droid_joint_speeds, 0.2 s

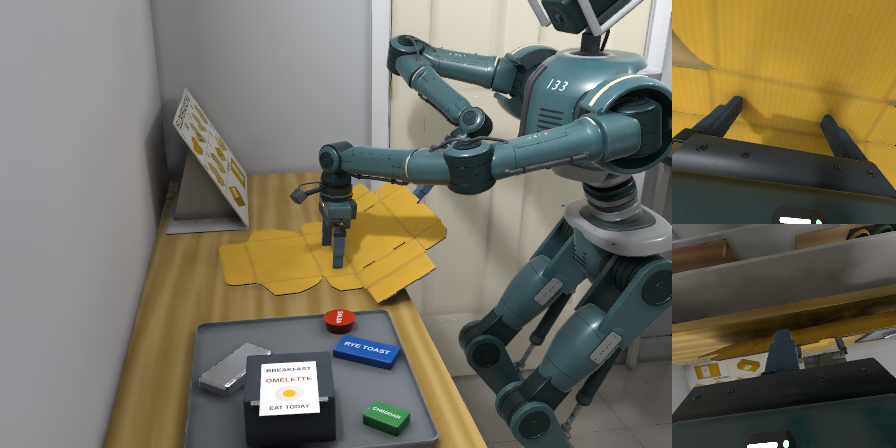R joints 103 25 -117 142 -137 85 -60, 365 -76 893, 64 5 -77, -8 100 0, 0. L joints 80 5 -89 55 -101 82 -126, 573 18 816, 7 0 -100, 5 -100 0, 110. Torso joints 337. Base. Camera 757 1356 1425, -13 -92 -38, -99 15 -1

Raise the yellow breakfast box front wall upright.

[-0.52, -0.18, -0.50, 0.04, -0.66, 0.17, 0.42, 1.00, 0.12, 0.26, 0.04, 0.62, -0.12, 0.09, 0.36, 0.00, 0.002, 0.000, 0.000, 0.00]
